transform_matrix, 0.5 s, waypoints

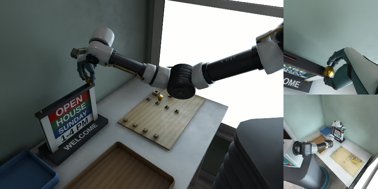R 573 -524 255, -1 0 -100, 67 -75 -1, 31, tips 14 23 124, 24 69 125, 6 69 125, -10 43 56, -22 42 51. Base. Camera 438 218 698, -11 -81 -58, -99 11 3
matrix: 0.746 0.666 -0.010 0.573 0.666 -0.746 0.000 -0.524 -0.008 -0.006 -1.000 0.255; gripper: 0.031; thumb: 0.014 0.023 0.124; index: 0.024 0.069 0.125; middle: 0.006 0.069 0.125; ring: -0.010 0.043 0.056; little: -0.022 0.042 0.051
base: 0.000 0.000 0.000

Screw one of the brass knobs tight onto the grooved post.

matrix: -0.121 0.993 -0.004 0.573 0.993 0.121 0.001 -0.524 0.002 -0.004 -1.000 0.256; gripper: 0.033; index: 0.024 0.071 0.125; middle: 0.006 0.071 0.125; ring: -0.010 0.039 0.064; little: -0.021 0.038 0.058
